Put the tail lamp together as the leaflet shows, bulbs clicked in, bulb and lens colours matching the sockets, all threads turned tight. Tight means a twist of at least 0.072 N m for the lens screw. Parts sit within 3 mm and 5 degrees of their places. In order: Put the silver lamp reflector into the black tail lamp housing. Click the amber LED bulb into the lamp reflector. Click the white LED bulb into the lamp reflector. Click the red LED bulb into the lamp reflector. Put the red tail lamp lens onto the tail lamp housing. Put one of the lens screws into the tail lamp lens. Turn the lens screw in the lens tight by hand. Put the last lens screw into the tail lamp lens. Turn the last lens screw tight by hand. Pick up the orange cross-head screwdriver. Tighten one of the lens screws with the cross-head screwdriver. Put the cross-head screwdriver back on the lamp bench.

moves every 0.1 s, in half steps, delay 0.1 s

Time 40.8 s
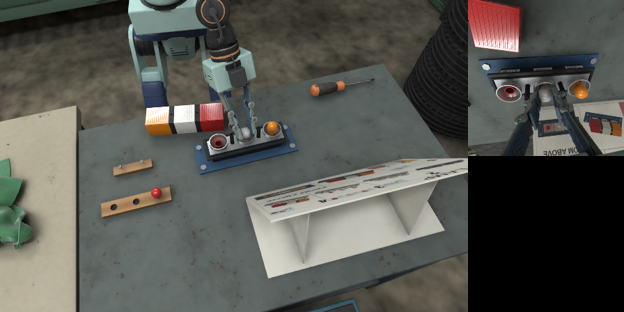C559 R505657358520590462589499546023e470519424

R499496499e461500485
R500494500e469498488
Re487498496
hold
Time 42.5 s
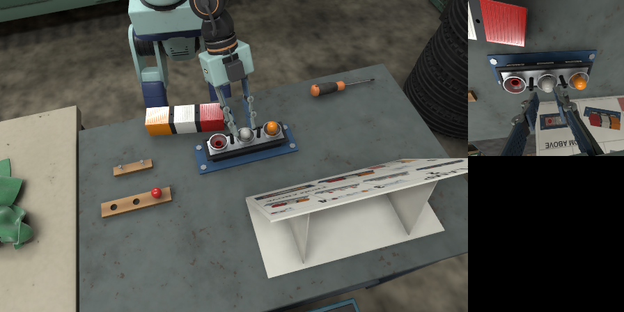C559 R502650357519591463589500546032e453517423

R422496450501508499505
R418504449500508500500
R419506450500510500500
R418508449500510500500
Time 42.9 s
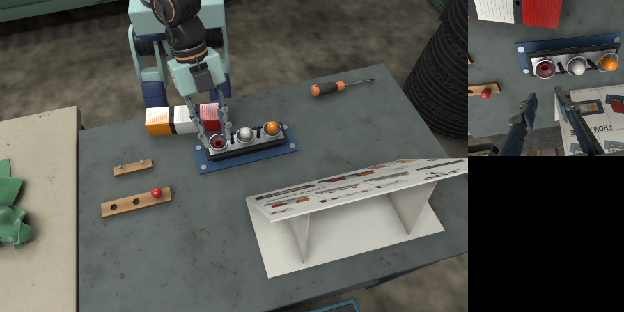C559 R486647346517591462592499540038e441519421

R416512447500510500504
R418514449500510500500e448526478
R419514450500510503500e451528478
R425514453499510501500e458528479
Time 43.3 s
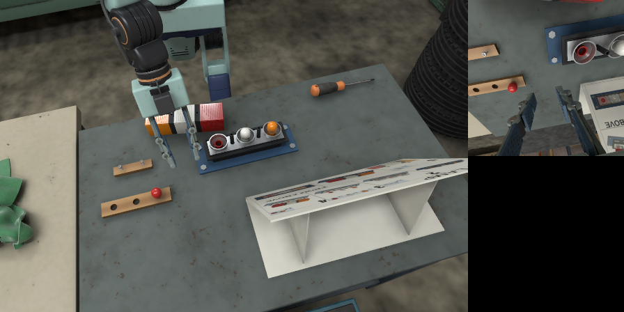C559 R468650334515591462594499533042e429524416

R433516456500508500500e465526481
R448522466500506500500e478524480
R466528480499504501503e491520479
R482530490
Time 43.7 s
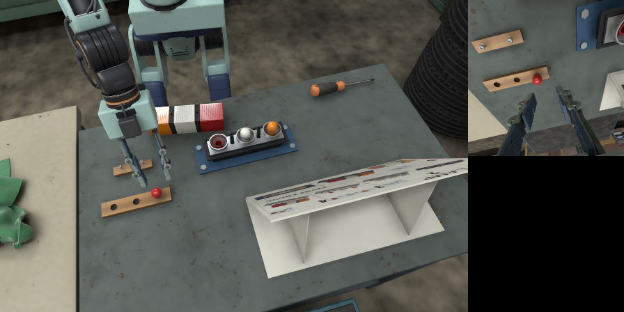C559 R454654325512591461596499528042e420530411

R493528496
R497518500
hold
hold
